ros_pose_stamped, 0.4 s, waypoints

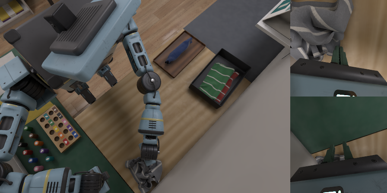R 524 -302 108, 4 -1 -100, -99 16 -4, 26. L 582 -84 14, -1 -11 -99, -93 37 -3, 1. Base. Camera 583 -85 1004, -24 23 -94, 69 72 0
right_pose: {position: {x: 0.5245, y: -0.3019, z: 0.1082}, orientation: {x: -0.649, y: 0.760, z: -0.017, w: 0.010}}
right_gripper: {position: 0.0258}
left_pose: {position: {x: 0.5825, y: -0.0842, z: 0.0143}, orientation: {x: 0.560, y: -0.827, z: 0.042, w: 0.032}}
left_gripper: {position: 0.0015}
base: {forward: 0.0000, left: 0.0000, turn_left: 0.000}

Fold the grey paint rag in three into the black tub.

right_pose: {position: {x: 0.5278, y: -0.2877, z: 0.0965}, orientation: {x: -0.649, y: 0.760, z: -0.017, w: 0.009}}
left_pose: {position: {x: 0.5804, y: -0.0778, z: 0.0206}, orientation: {x: 0.569, y: -0.821, z: 0.036, w: 0.033}}
left_gripper: {position: 0.0007}
